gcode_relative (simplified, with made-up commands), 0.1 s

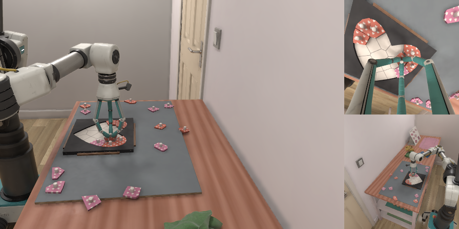R 479 -272 42, 0 0 -100, 3 -100 0, 7, tips 0 -9 199, 8 4 199, -9 5 199. Base. Camera 568 -1173 535, 14 90 -42, 99 -13 4

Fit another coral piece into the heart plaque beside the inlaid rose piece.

G91 G1 X0.6 Y-1.3 Z-1.6 A0.0 B0.0 C0.0 S0.0
